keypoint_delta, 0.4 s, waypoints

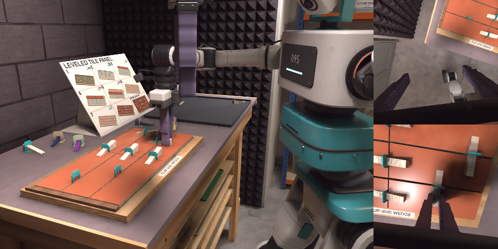R -63 332 872, 0 100 0, 36 0 93, 14. L -5 84 501, 0 100 0, -8 0 100, 128. Base. Camera 1277, 0 31 95, 100 1 0

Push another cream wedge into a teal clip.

R500501501492500483505500517 L500500500 B500500500
